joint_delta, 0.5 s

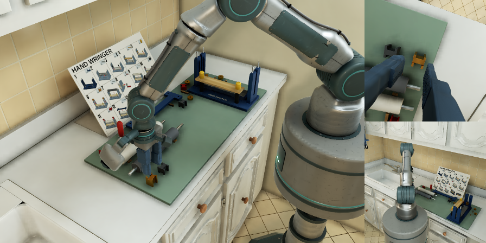R joints -20 49 95 0 35 40, 579 205 88, 0 1 -100, 35 94 1, 37. Torso joints 330. Base. Camera 290 936 852, 18 -78 -60, -98 -22 -2

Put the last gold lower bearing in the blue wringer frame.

R496529493488481509500 B500500500
